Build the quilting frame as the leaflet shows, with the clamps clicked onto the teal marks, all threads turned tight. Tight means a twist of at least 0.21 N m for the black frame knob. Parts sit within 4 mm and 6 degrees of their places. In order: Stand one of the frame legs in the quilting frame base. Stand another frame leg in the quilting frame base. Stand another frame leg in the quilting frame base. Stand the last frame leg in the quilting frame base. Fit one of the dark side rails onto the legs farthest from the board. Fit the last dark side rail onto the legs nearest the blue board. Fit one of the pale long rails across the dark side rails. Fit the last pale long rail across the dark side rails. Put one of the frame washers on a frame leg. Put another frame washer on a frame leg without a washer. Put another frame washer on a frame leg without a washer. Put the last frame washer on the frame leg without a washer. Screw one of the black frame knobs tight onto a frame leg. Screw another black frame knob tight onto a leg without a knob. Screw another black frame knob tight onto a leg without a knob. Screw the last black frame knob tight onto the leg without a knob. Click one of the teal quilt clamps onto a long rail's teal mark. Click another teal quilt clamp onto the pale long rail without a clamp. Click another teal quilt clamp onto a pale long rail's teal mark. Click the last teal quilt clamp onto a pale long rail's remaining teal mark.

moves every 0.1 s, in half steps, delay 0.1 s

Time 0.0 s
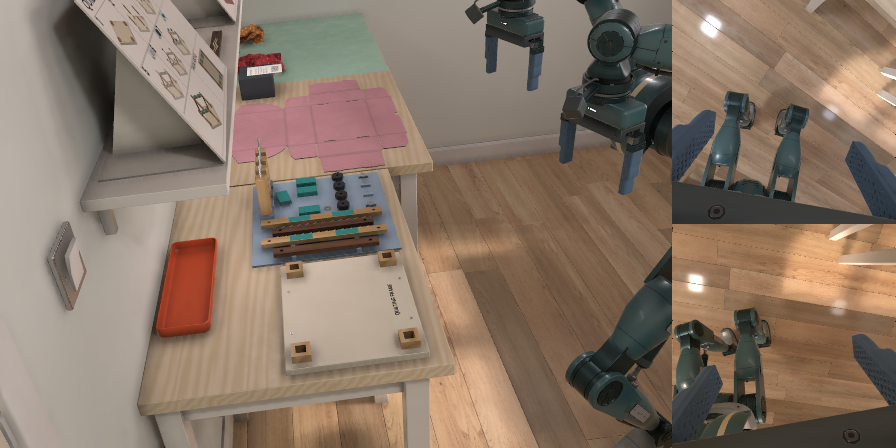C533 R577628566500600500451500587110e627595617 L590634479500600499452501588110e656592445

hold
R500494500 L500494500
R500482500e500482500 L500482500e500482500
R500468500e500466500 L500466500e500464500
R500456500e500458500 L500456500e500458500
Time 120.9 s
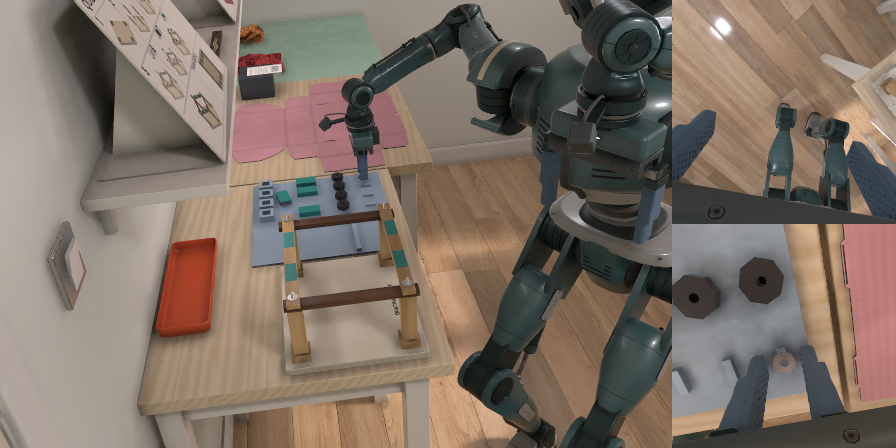C533 R500706620500600499489501599028e567623644 L568613417501600500435501576110e640576424

hold
R500500500500500500486
hold
hold
hold
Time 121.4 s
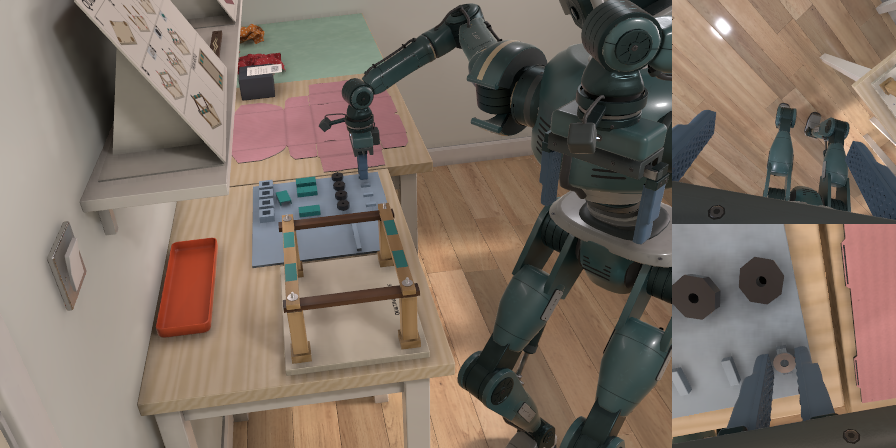C533 R500706620500600499488501599018e567623644 L568613417501600500435501576110e640576424

hold
hold
R500474496e512500501
R501450484e516496501
R505446455e502490499
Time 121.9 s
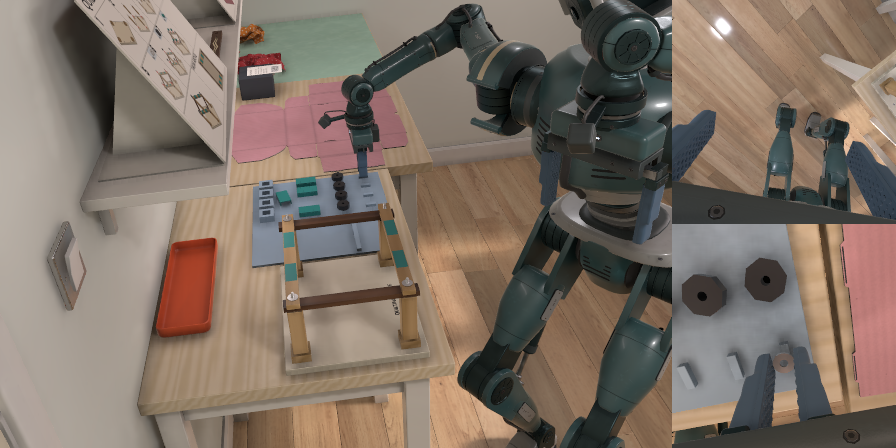C533 R501700619499600499488501599017e569623644 L568613417501600500435501576110e640576424

R507452426e489492501
R508456410e475498499
R510456404e462500496
R511458404e455502495
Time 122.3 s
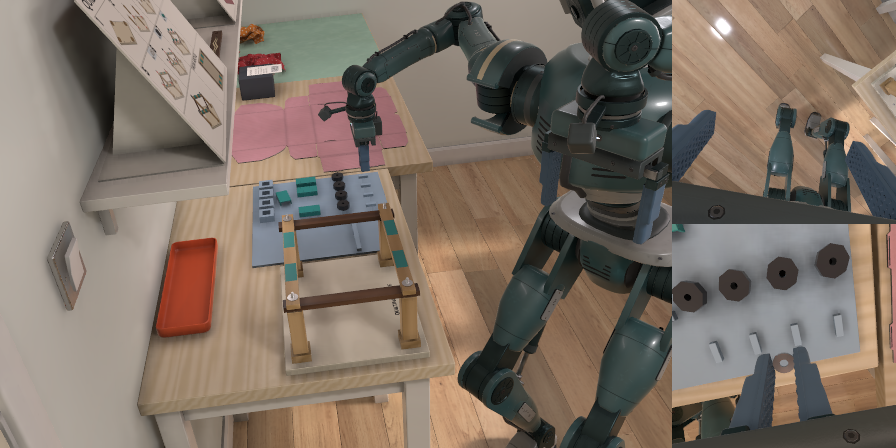C533 R502691603499600500488500599017e566621644 L568613417501600500435501576110e641576424

R511458402e443506492
R509458403e432510488
R509458403e422512482
R511460404e414512473
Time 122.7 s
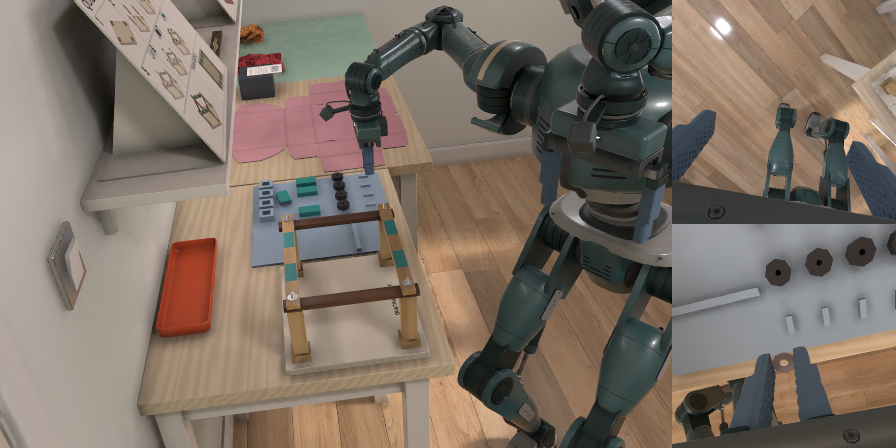C533 R505681582500600500488500599017e553623642 L568613417501600500435501576110e641576424

R511458402e406514465
R509458403e396518450
R509458403
R511460402
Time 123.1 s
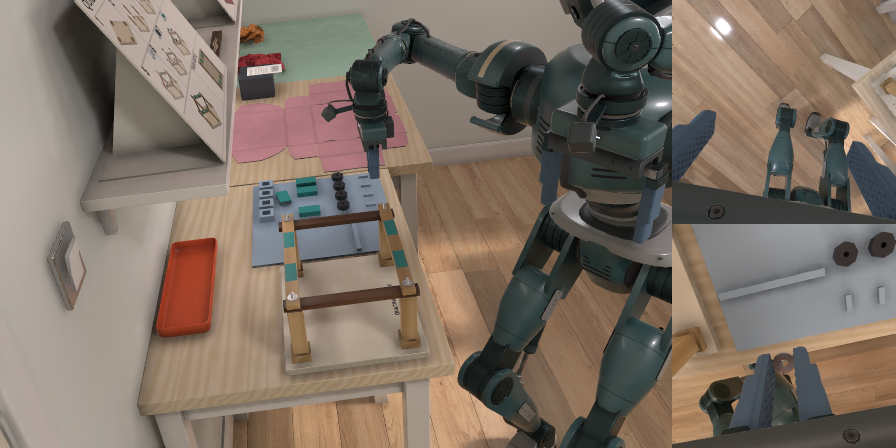C533 R508672560500600500488500599017e532626634 L568613417501600500435501576110e641576424

R512464401
R511474399
R511484402
R508494419
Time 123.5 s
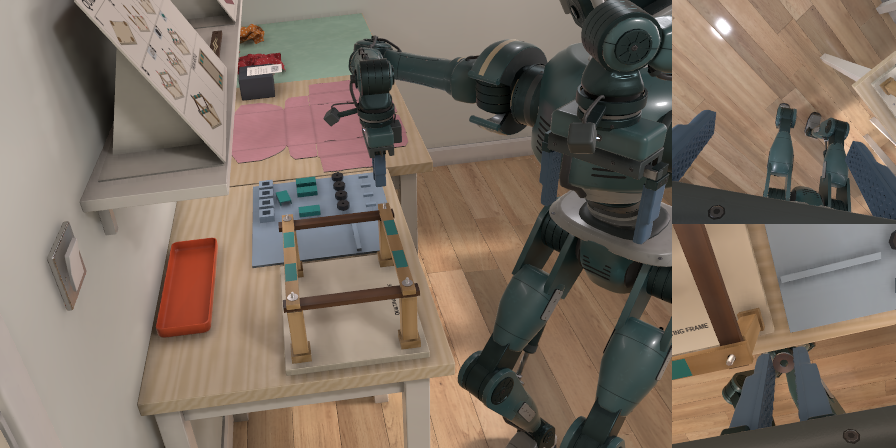C533 R511665536500600500488500599017e506629609 L568613417501600500435501576110e641576424

R505500442
R504500471
R501500493
hold
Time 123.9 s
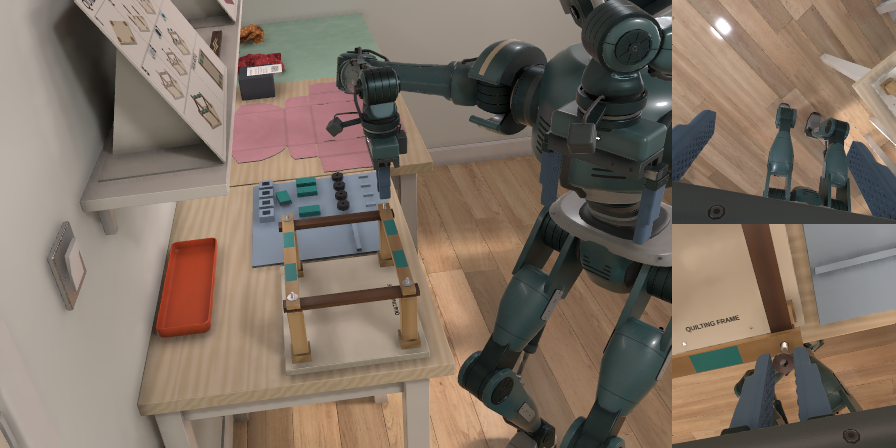C533 R511665528500600500488500599017e501630600 L568613417501600500435501576110e641576424

hold
hold
R500504500
R500510500
R500512500
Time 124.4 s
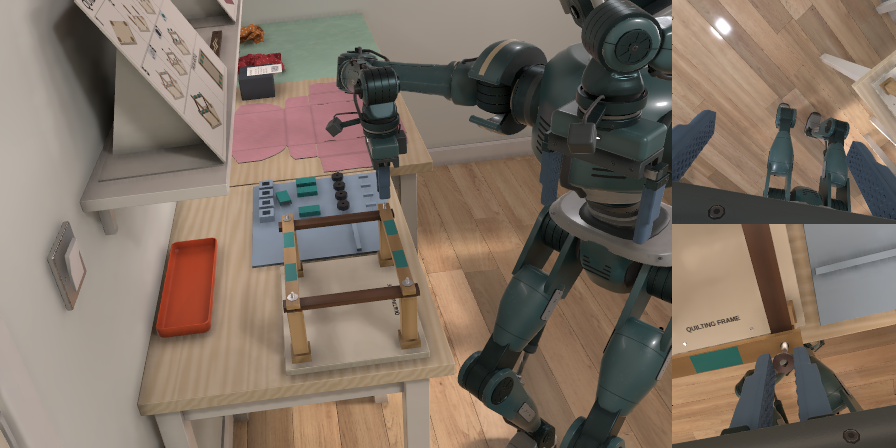C533 R511665528500600499488501599017e501630601 L568613417501600500435501576110e641576424

R500512500
R501512502
R501512502
R500510500
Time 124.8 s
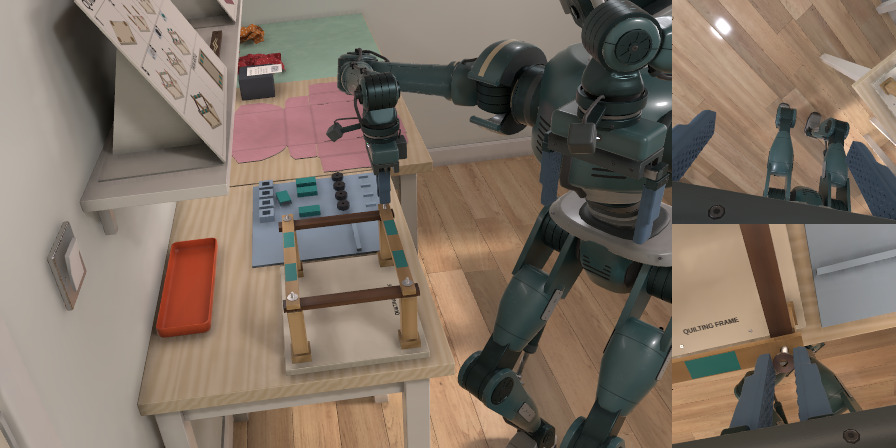C533 R511668528500600499488501599017e502631601 L568613417501600500435501576110e641576424

R500510500
R500510500
R500508500
R500506500
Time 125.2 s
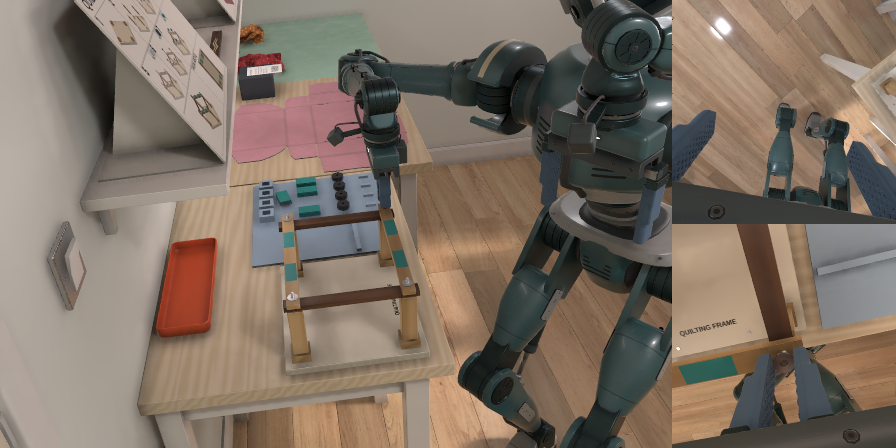C533 R511670528500600499488501599017e502631601 L568613417501600500435501576110e641576424

R500506500
R500508500
R500510500
R500510500
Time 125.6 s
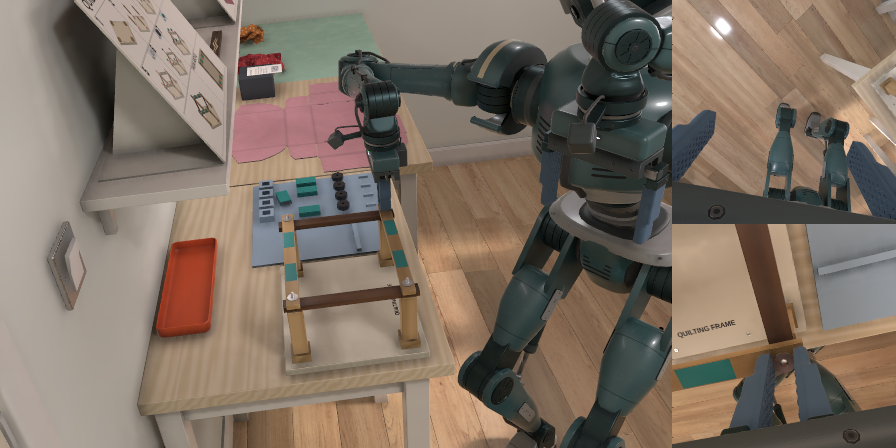C533 R512671528500600499488501599017e502632602 L568613417501600500435501576110e641576424

R500508500
R500500500
hold
hold
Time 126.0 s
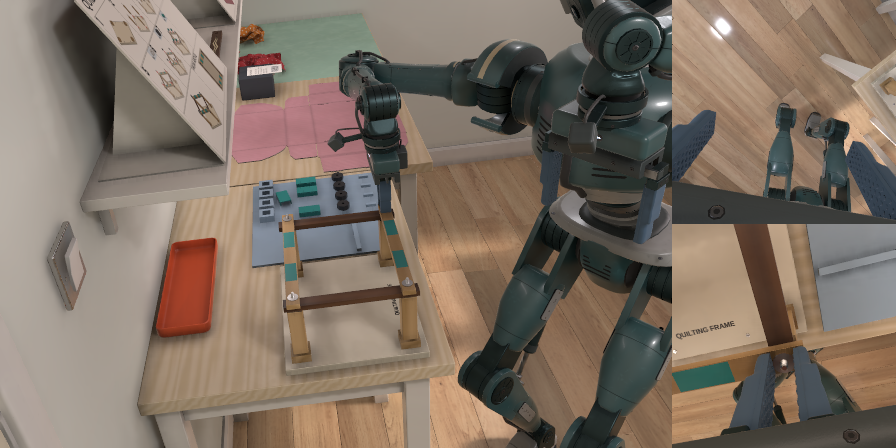C533 R512672528500600499488501599017e502632602 L568613417501600500435501576110e641576424

hold
hold
hold
R500500500500500500521
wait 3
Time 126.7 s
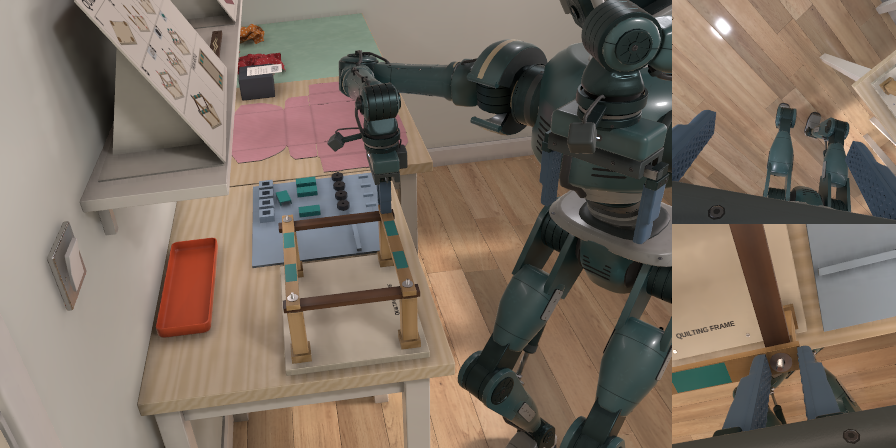C533 R512672528500600499488501599029e502632602 L568613417501600500435501576110e641576424

hold
hold
R498496501
R496478506500498500500
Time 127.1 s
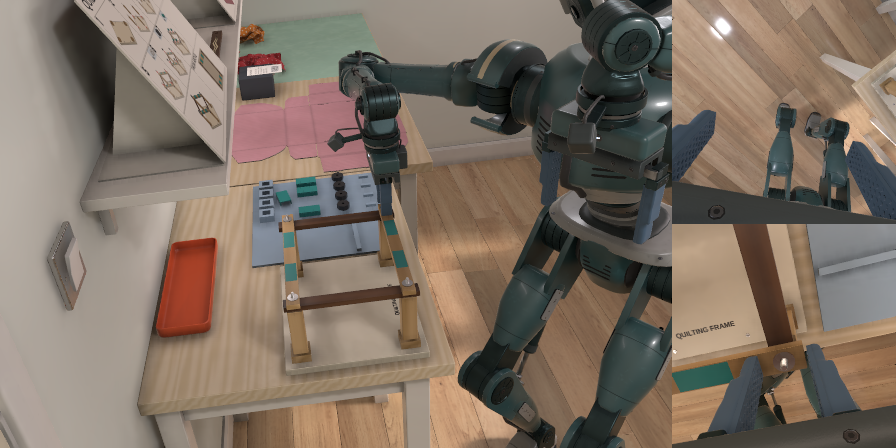C533 R512672528500600499488501599038e502632602 L568613417501600500435501576110e641576424

R494464514500492500500
R487484533500470500500
R479516552500444500500
R476532565500434500500
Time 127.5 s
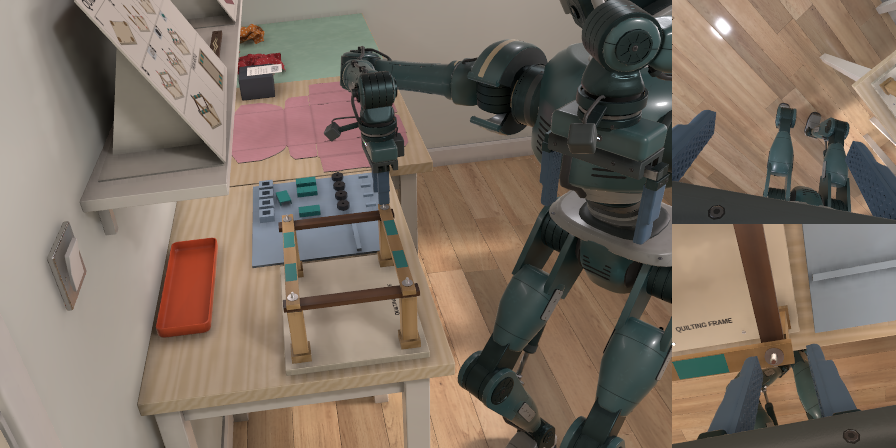C533 R510668532500600499478501597038e504630605 L568613417501600500435501576110e641576424

R474536570501432502500
R472536571501432502500
R472536571500432500500
R472536571500432500500
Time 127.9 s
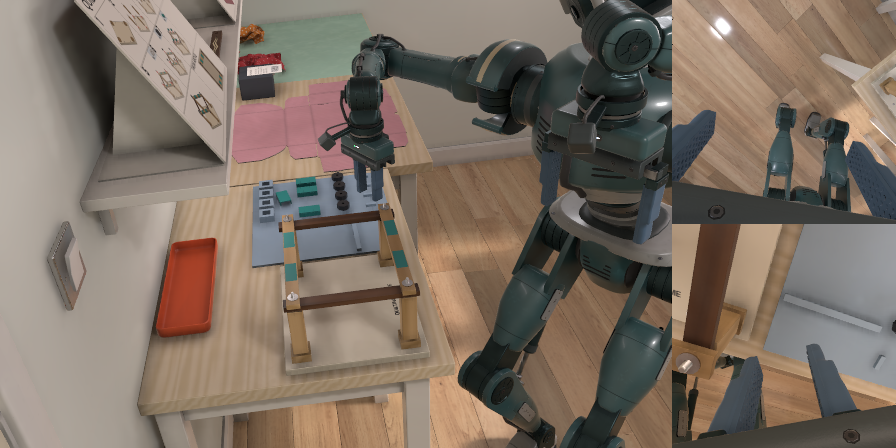C533 R504676547500600499433501574038e516629621 L568613417501600500435501576110e641576424

R471536569500432500500
R471534569500432500500
R472534571501430502500e548488530
R474536570501430502500
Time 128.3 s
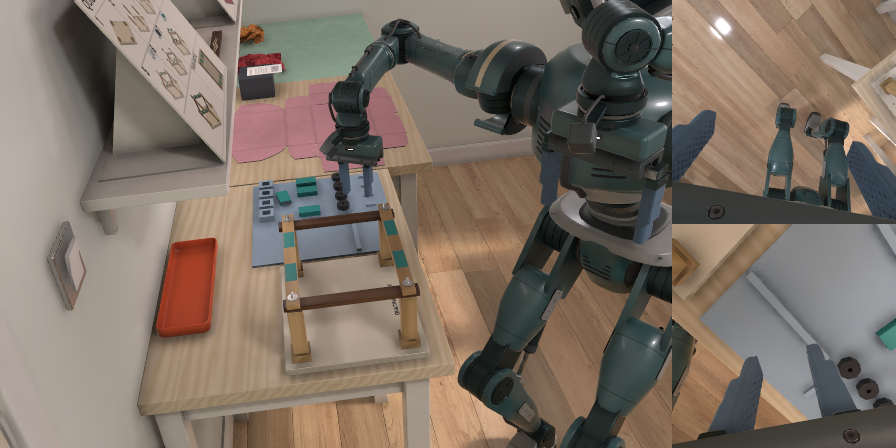C533 R497685564500600499403501525038e531624633 L568613417501600500435501576110e641576424

R473536568500432500500
R472536571500432500500
R475534568501436502500
R479526554501448502500
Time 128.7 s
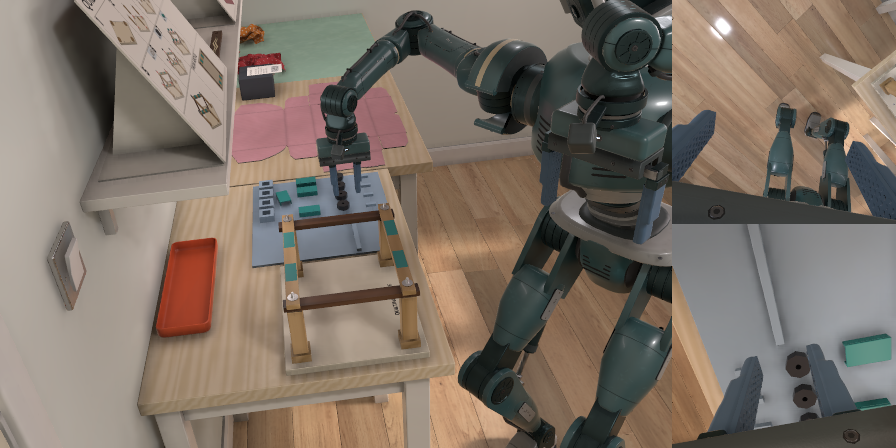C533 R491692577500600498402500479038e537621636 L568613417501600500435501576110e641576424

R485518538500462500500
R492510520500480500500
hold
hold
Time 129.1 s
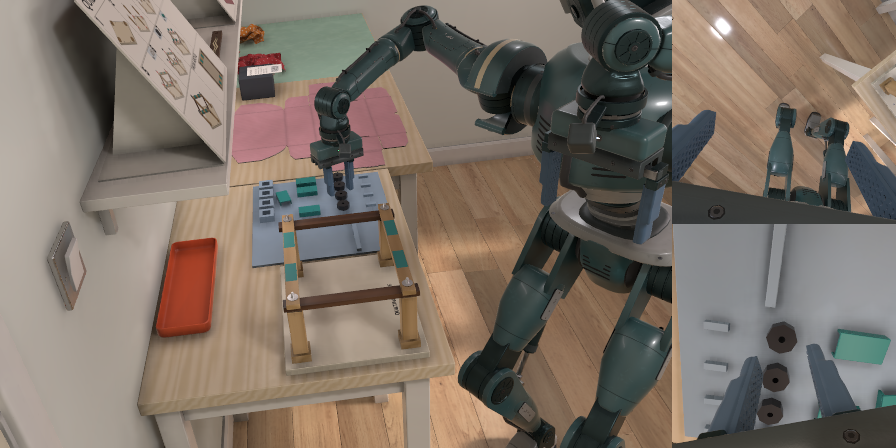C533 R488696586500600498412499452038e540620637 L568613417501600500435501576110e641576424

hold
hold
R504514494
R506528488
R504532489
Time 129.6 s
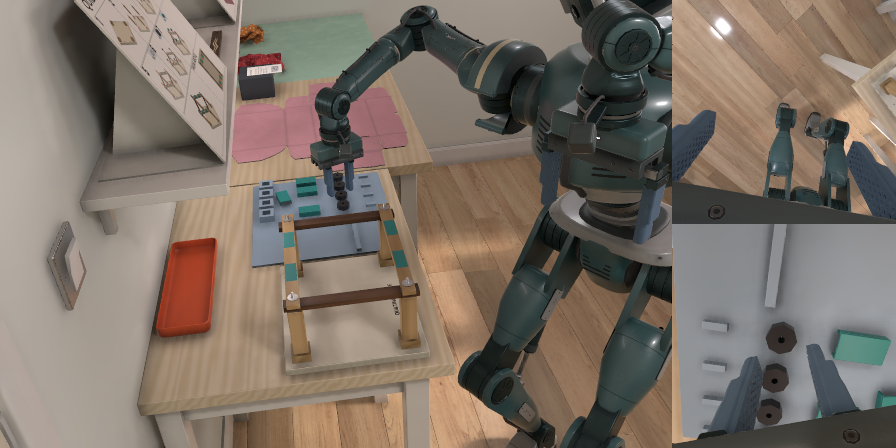C533 R488697586500600498412499452038e539620637 L568613417501600500435501576110e641576424

R502530495
R502528499
R502524499
R500516500
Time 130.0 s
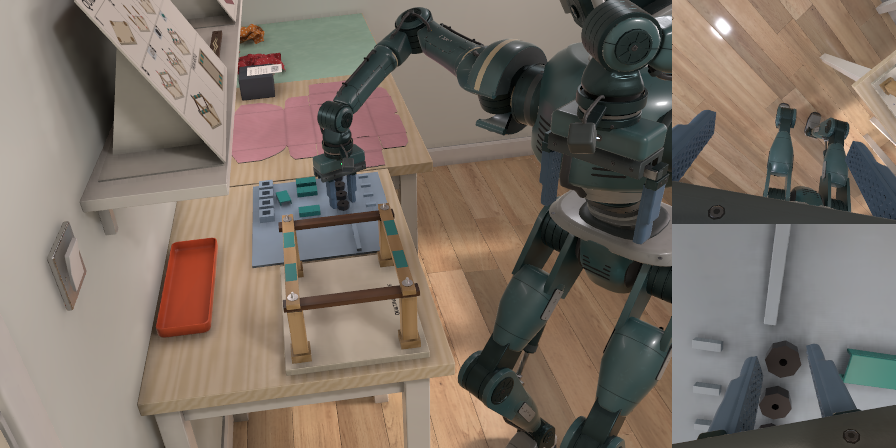C533 R489705584500600498412499452038e536621636 L568613417501600500435501576110e641576424

hold
hold
hold
R500498500500500500462
hold
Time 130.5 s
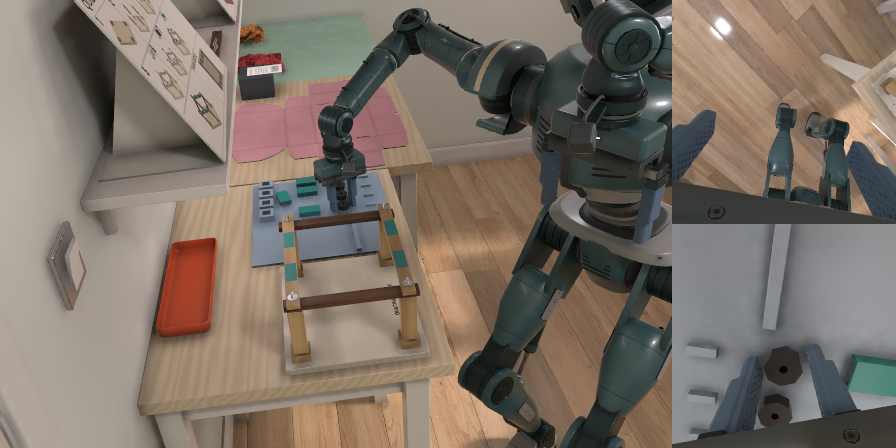C533 R489706584500600498412499452038e536621635 L568613417501600500435501576110e641576424

hold
hold
hold
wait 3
R500474496e509506505
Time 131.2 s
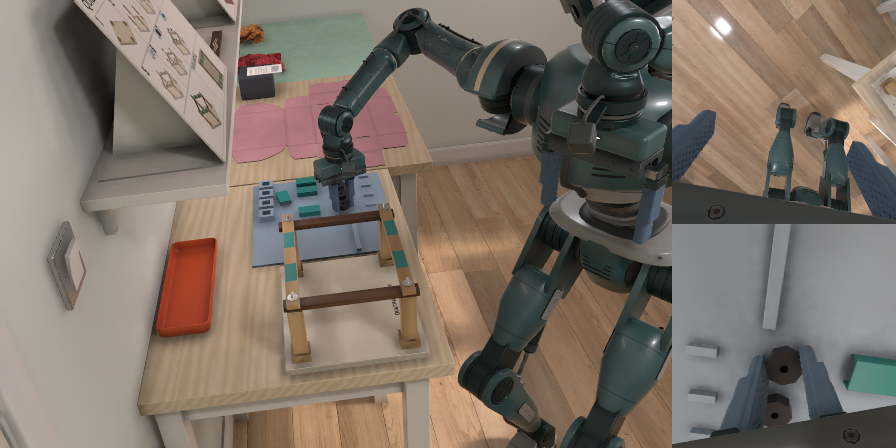C533 R489706584500600498412499452027e536621635 L568613417501600500435501576110e641576424

R498448487
R493436463500498500500
R490434438502496499500
R488436424502496499500
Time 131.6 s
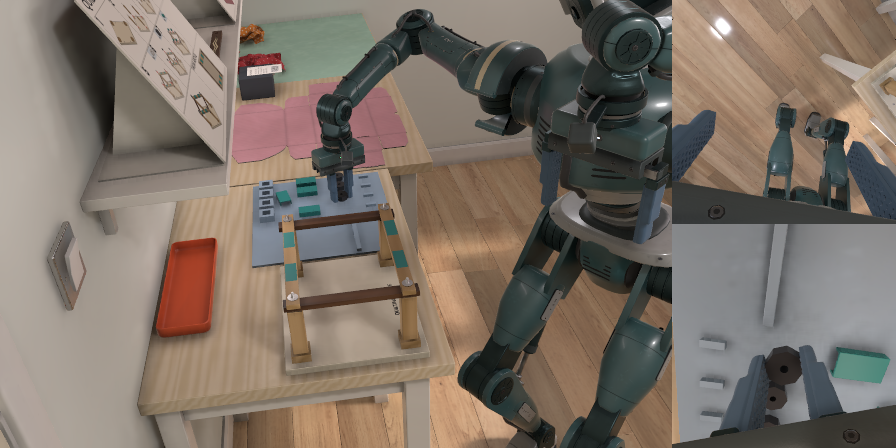C533 R488697580500600498413499451027e536622636 L568613417501600500435501576110e640576424

R487436417500496500500
R487436417500496500500
R487436417500496500500
R488436415500496500500
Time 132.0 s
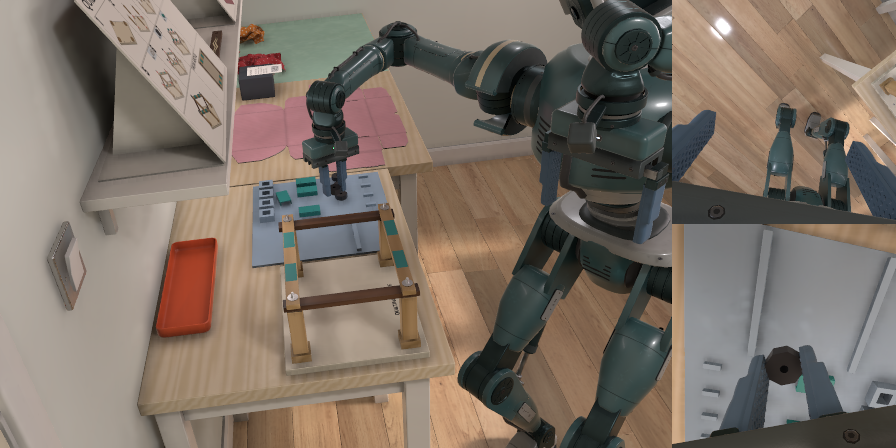C533 R485680561500600499414500448027e520628625 L568613417501600500435501576110e641576424

R488436415500496500500
R485440414500496500500e433510426
R485448409500496500500e439502418
R485464405500496500500e444500411
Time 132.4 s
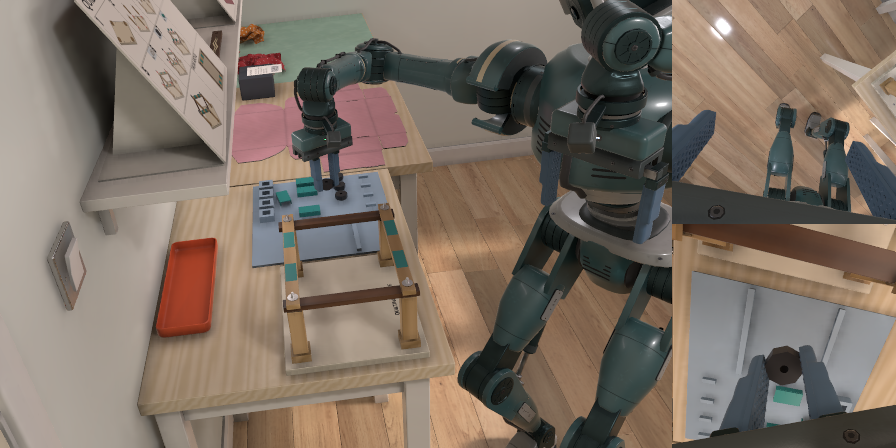C533 R482668544500600500416500446027e509630613 L568613417501600500435501576110e641576424

R486478400500496500500
R484490397498496501500
R483498395498496501500
R483504395498496501500e475484406 Le500502500
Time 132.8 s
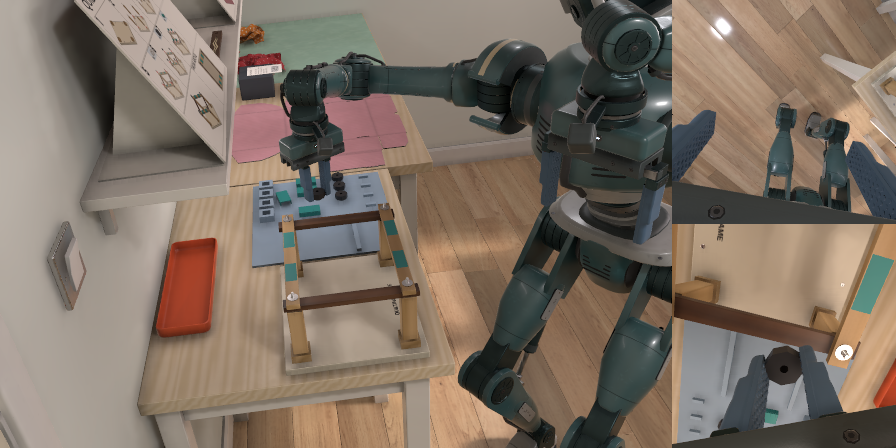C533 R479662522500600500418500443027e498630592 L568613417501600500435501576110e641576424

R483504395499496503500e484476406
R483500395499496503500
R483502395498496501500
R484504397498496501500
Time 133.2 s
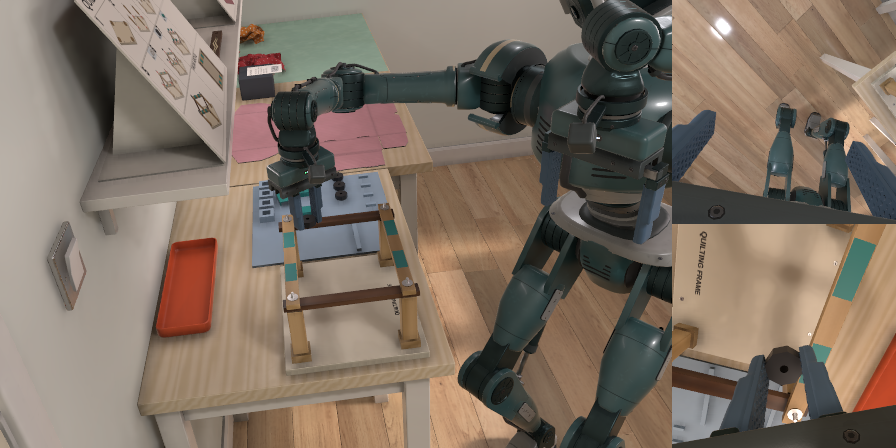C533 R476662499500600500419500441027e494627570 L568613417501600500435501576110e641576424

R484502397498496501500
R482502398498496501500
R484502401499496503500
R486502420499496503500
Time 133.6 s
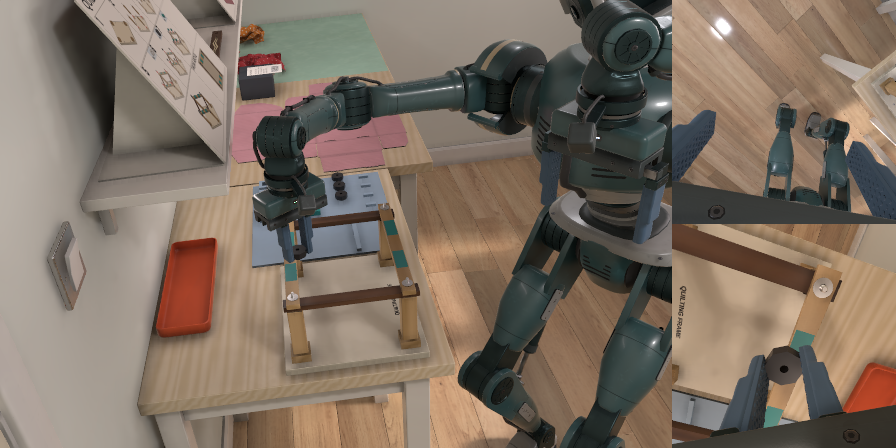C533 R472663473501600499421500438027e499624539 L568613417501600500435501576110e641576424

R488502443
R492502470
hold
R496500502
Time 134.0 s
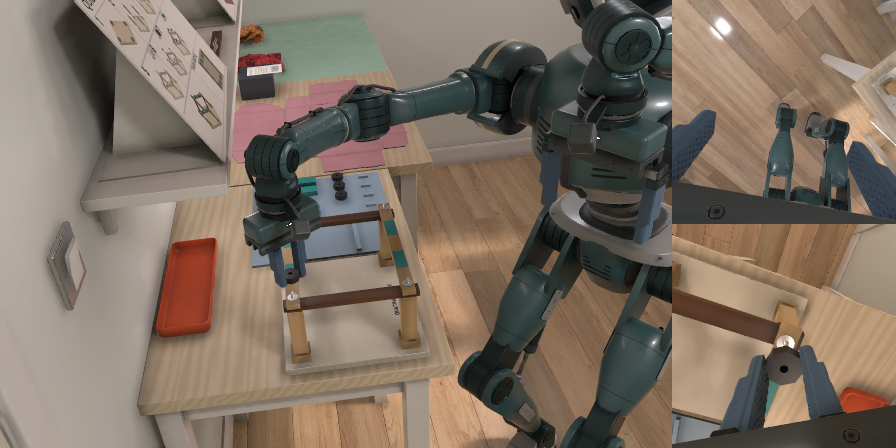C533 R471663462500600499422499437027e504623529 L568613417501600500435501576110e641576424

hold
hold
hold
R500504500
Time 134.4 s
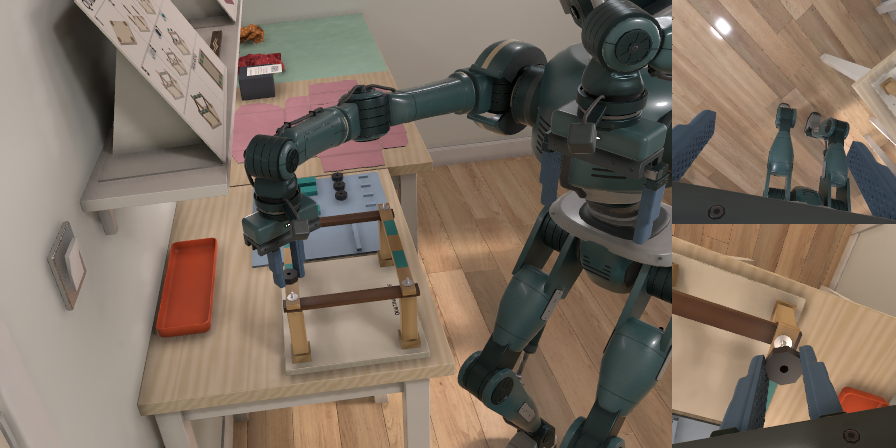C533 R470663463499600499422499437027e503623529 L568613417501600500435501576110e641576424

R500508500
R500510500
R500510500
R500510500
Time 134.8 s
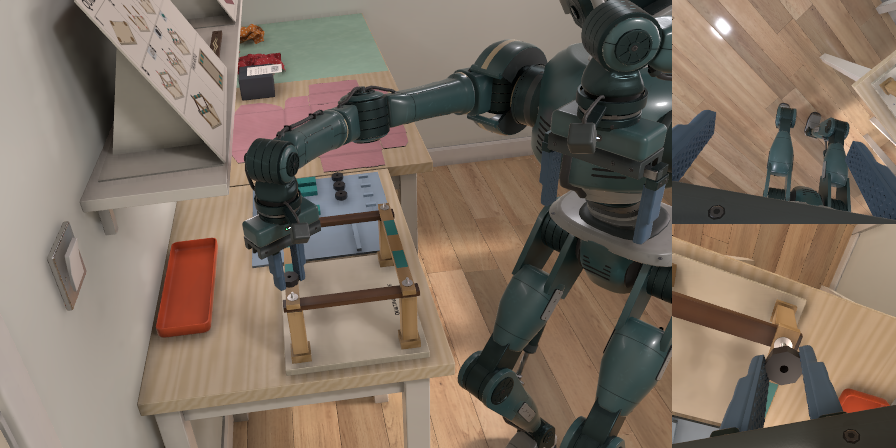C533 R470665463499600499422499437027e503624530 L568613417501600500435501576110e641576424

R500512500
R502512499
R502510499
R500510500
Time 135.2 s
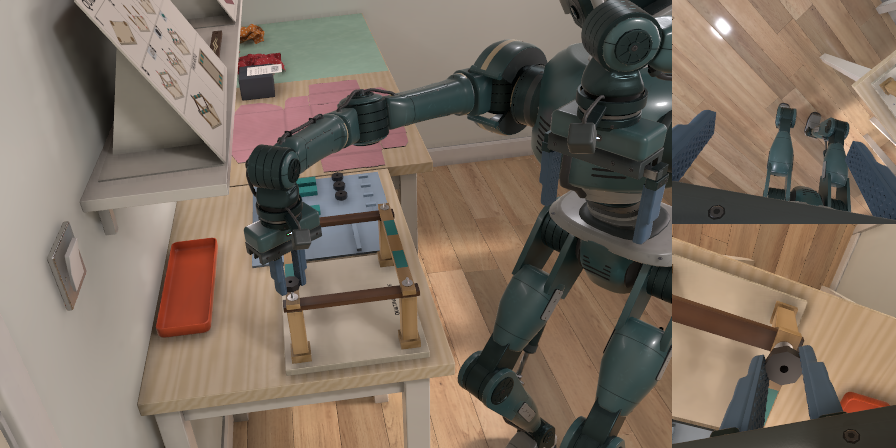C533 R470667463499600499422499437027e503625530 L568613417501600500435501576110e641576424

R500512500
R500512500
R500512500
R500508500
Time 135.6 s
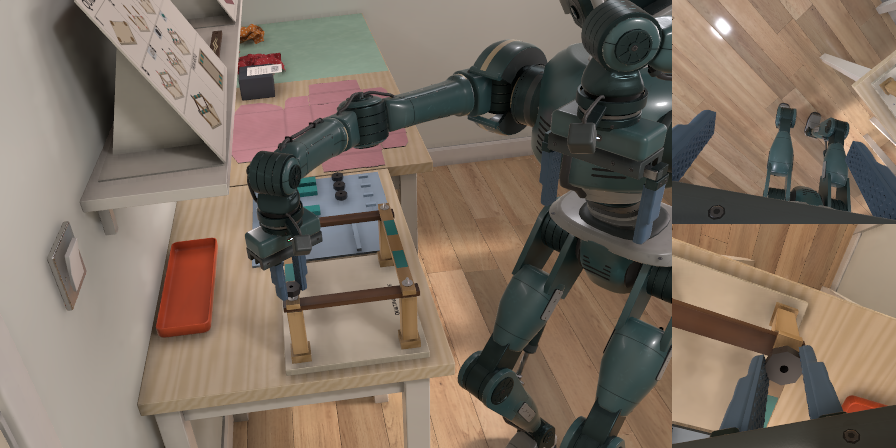C533 R470670463499600499422499437027e503627530 L568613417501600500435501576110e641576424

R500500500
hold
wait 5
R500500500500510500500
R500500500500526500500
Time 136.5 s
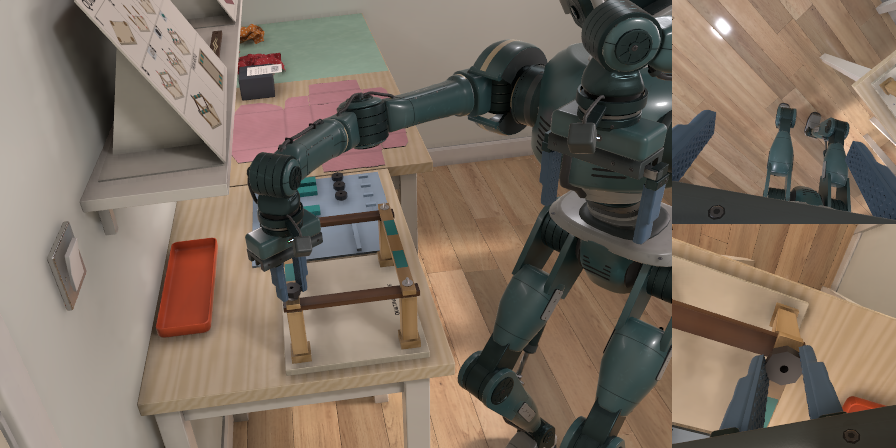C533 R470670463499600499422499438027e503627530 L568613417501600500435501576110e641576424

R500500500500560500500
R500500500500592500500
R500500500500606500500
R500500500500610500500
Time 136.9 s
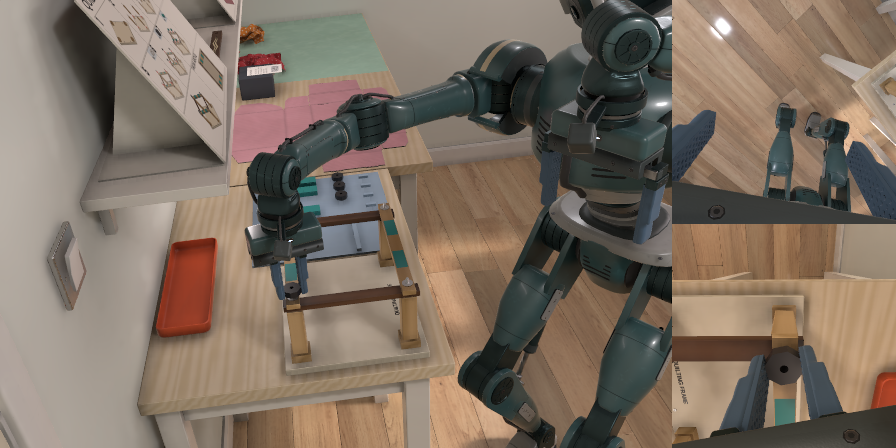C533 R470670463500600499403499476027e503628530 L568613417501600500435501576110e641576424

R500500500500610500500e500498500
R500500500500608500500
R500500500500608500500
R500502500501610497500
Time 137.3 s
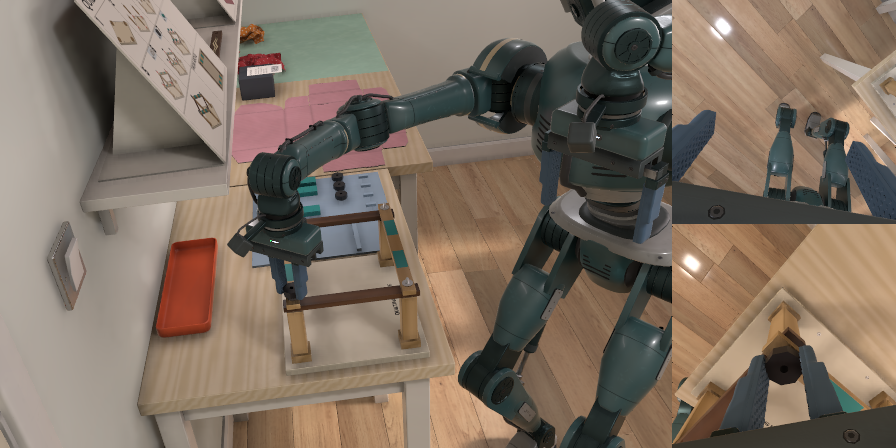C533 R470670463499600499417500556027e503628530 L568613417501600500435501576110e641575424

R500502500501610497500
R500502500500610500500e498500501
R501502502500610500500
R501502502499610498500
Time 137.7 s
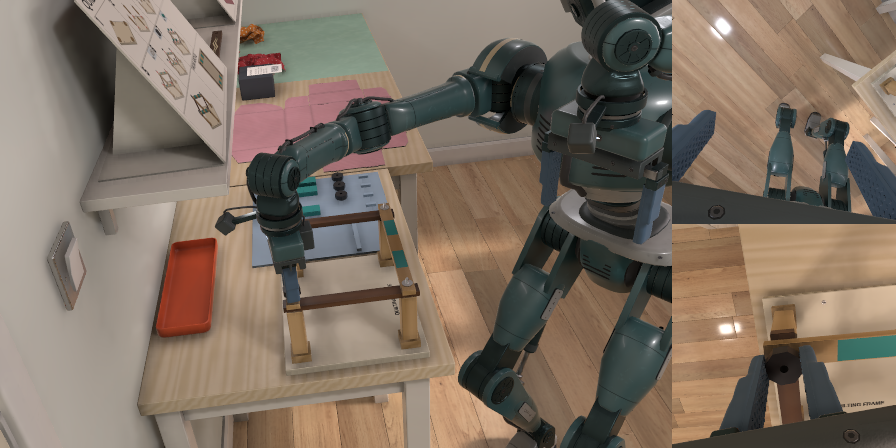C533 R470670463499600499496501600027e503629530 L568613417501600500435501576110e641575424

R500502500500608500500
R502502499502608499500
R502502499500610500500e500500500 Le500502500
R500502500499610498500
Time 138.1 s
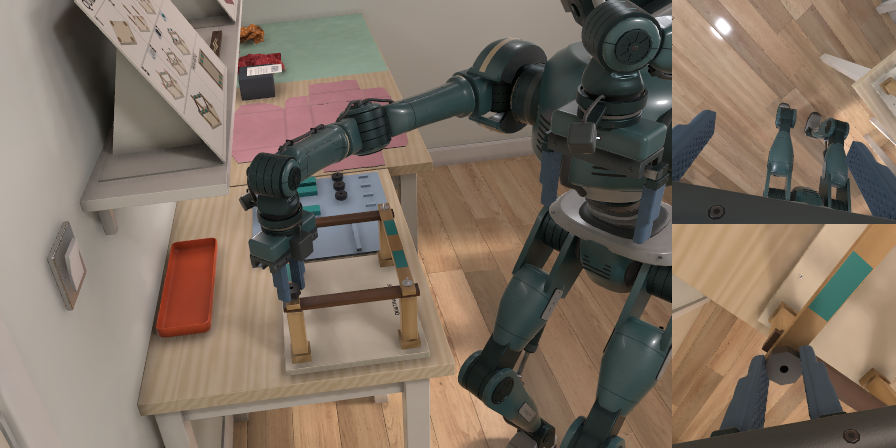C533 R470670463499600499564501577027e503630529 L568613417501600500435501576110e641575424

R500502500499610498500
R502502499500602500500
R502502499500566500500
R500502500499528498500
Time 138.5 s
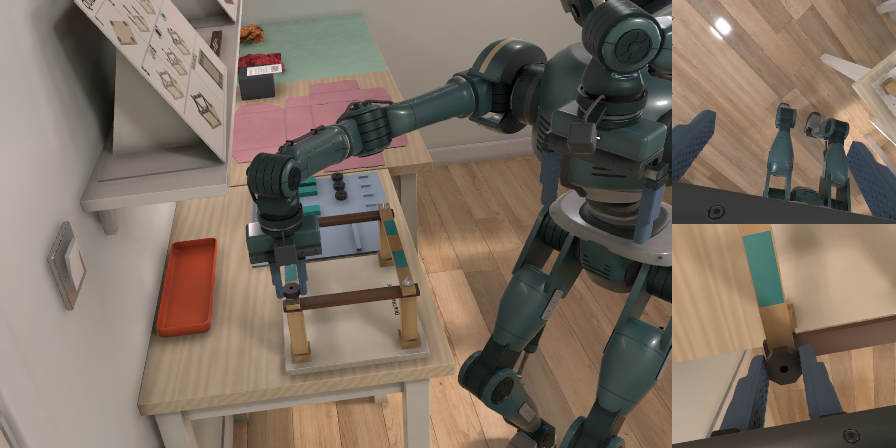C533 R470670463499600499600501500027e503631529 L568613417501600500435501576110e641576424

R500502500499512498500
R500502500500508500500
R502502499500508500500
R500502500499506498500
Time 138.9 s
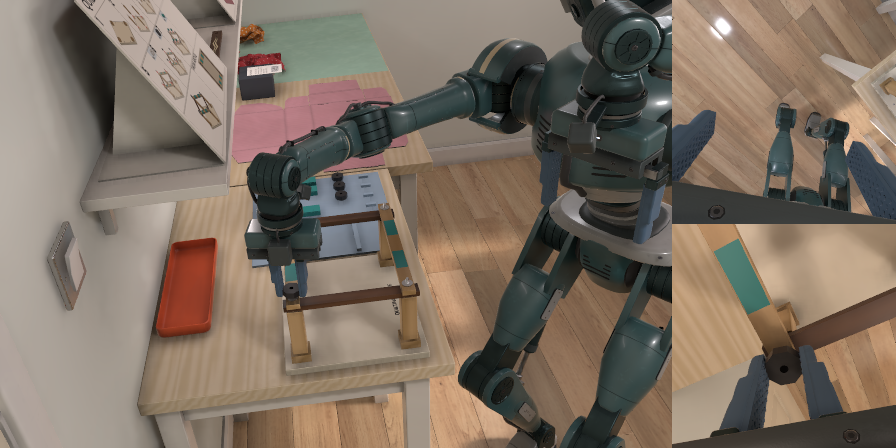C533 R470670463499600499599501490027e503631529 L568613417501600500435501576110e641576424

R500502500499504498500
hold
hold
R500502500500500500510
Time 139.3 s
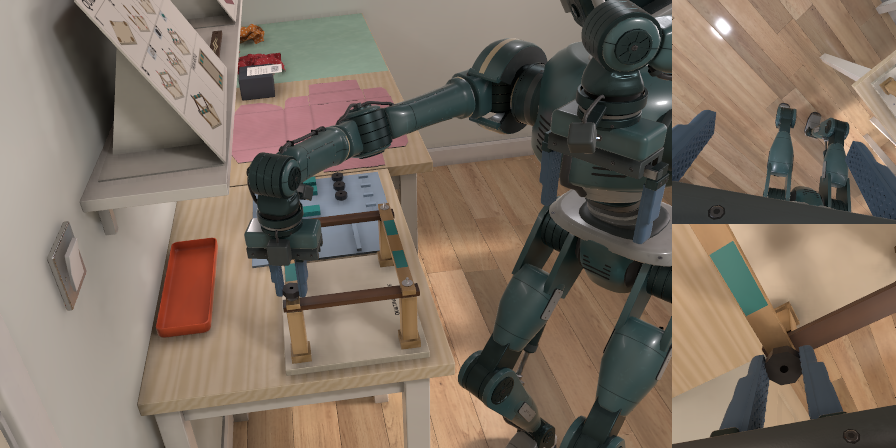C533 R470670463499600499599500487027e503631529 L568613417501600500435501576110e641576424

R500502500499500498508
hold
hold
R500498500500496500500
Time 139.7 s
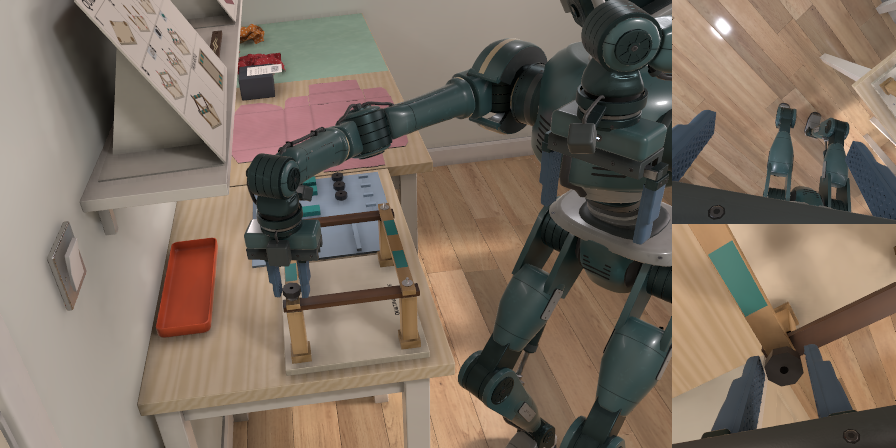C533 R470670463500600499599500487035e503631529 L568613417501600500435501576110e641576424

R500498500500474500500
R500500500500448500500e497490504
R500500500500420500500
R499498498498400501500
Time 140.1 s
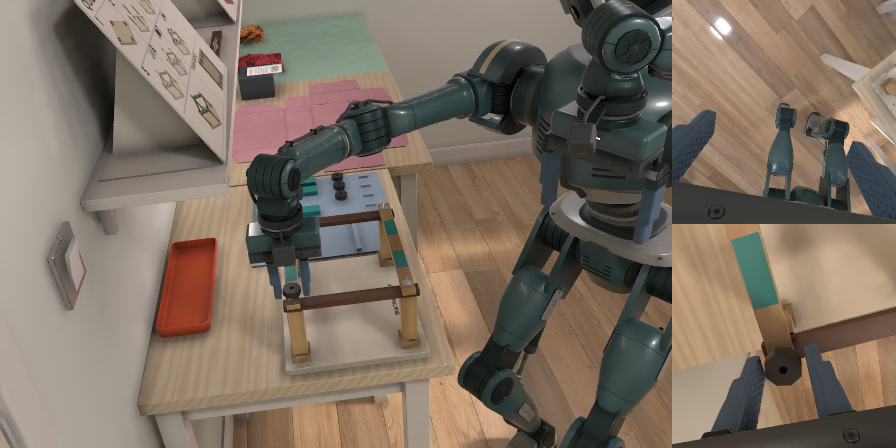C533 R470670463500600499597500525035e503630530 L568613417501600500435501576110e640576424

R501500497498392501500
R500502500500392500500
R500500500500392500500
R500498500500390500500
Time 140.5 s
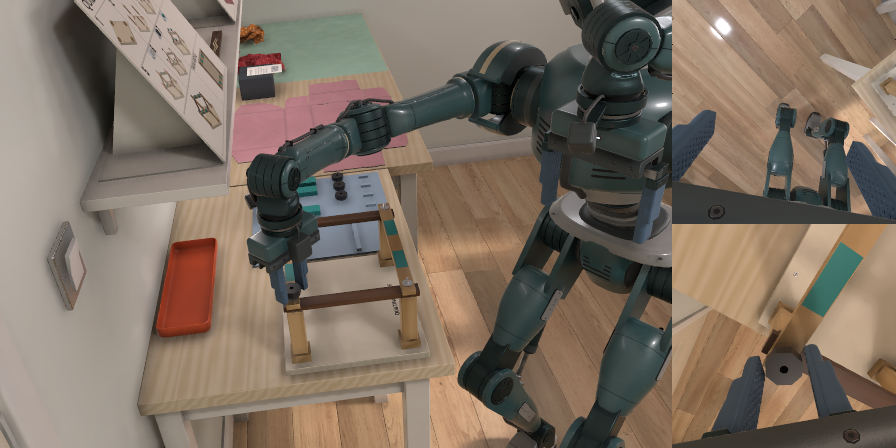C533 R470670463500600499556501583035e503630530 L568613417501600500435501576110e640576424

R500500500500390500500e496492502
R500500500500392500500
R500500500500392500500
R500500500500390500500
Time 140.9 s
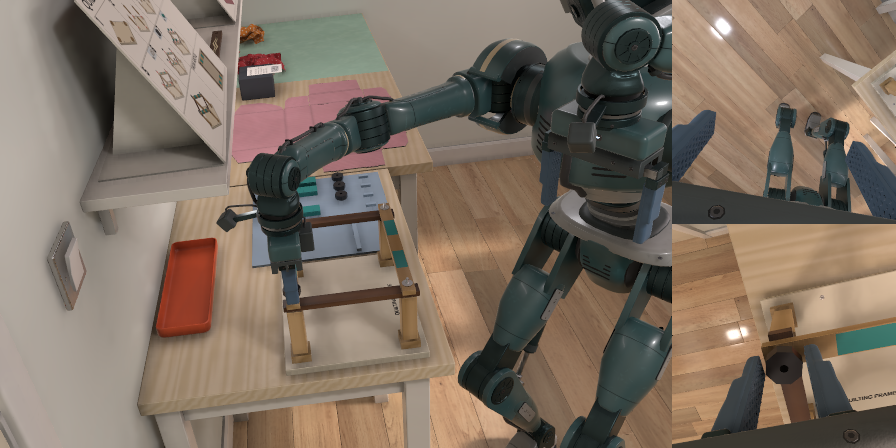C533 R470670463500600499467501594035e503629530 L568613417501600500435501576110e641576424

R500500500500390500500
R500500500500390500500e499492503 Le500502500
R500500500500390500500
R500498500500392500500
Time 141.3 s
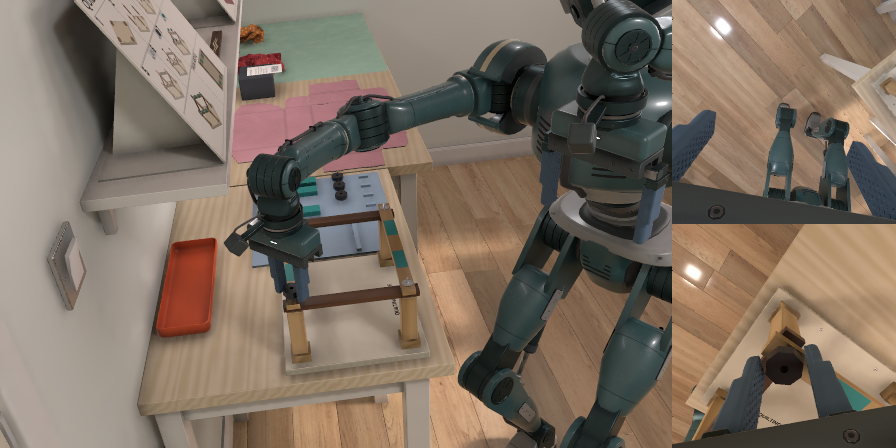C533 R470670463500600499412500547035e503628530 L568613417501600500435501576110e641576424

R500500500500392500500
R500500500500390500500
R500500500500390500500
R500500500500390500500e500494500
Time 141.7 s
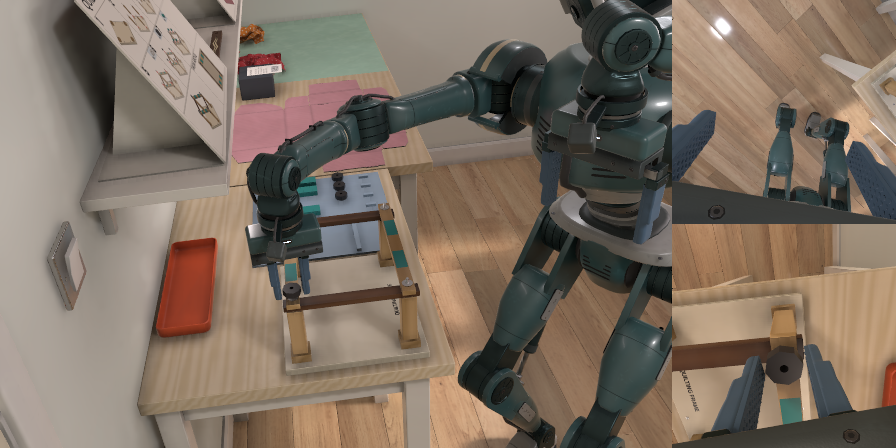C533 R470670463500600499406499466035e503628530 L568613417501600500435501576110e641576424

R500500500500390500500
R498500501500392500500
R500500500500392500500
R502500499500390500500e500496504
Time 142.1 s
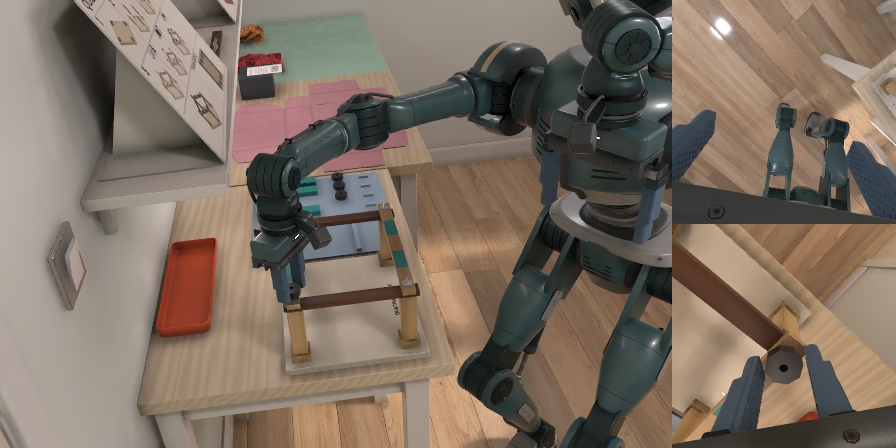C533 R470670463500600499472499404035e503627530 L568613417501600500435501576110e640577424

R500500500500390500500
R498500501500394500500
R500500500499412498500
R501500497499434498500
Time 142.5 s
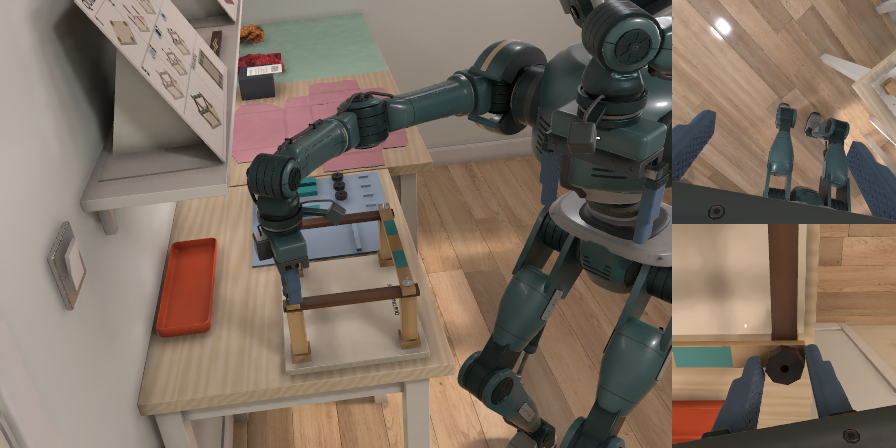C533 R470670463500600499547499412035e503627530 L568613417501600500435501576110e640576424

R500500500498462501500
R500500500
hold
hold
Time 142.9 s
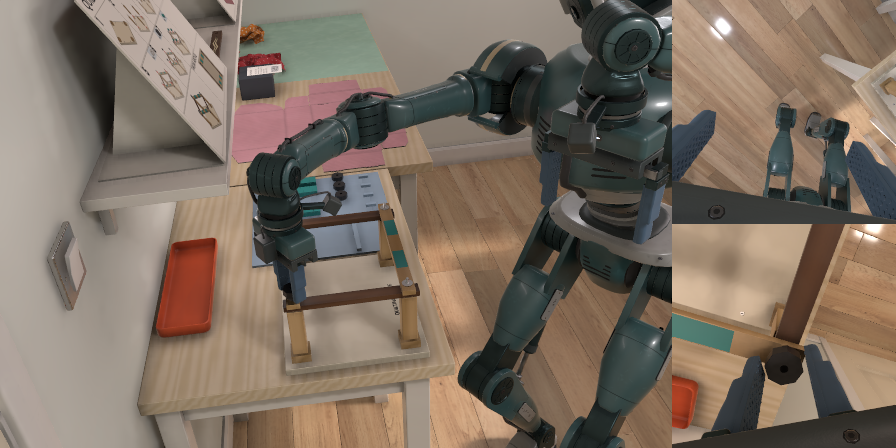C533 R470670463500600499561499421035e502627531 L568613417501600500435501576110e640576424

R500500500500500500465
hold
hold
hold
R500500500500506500500
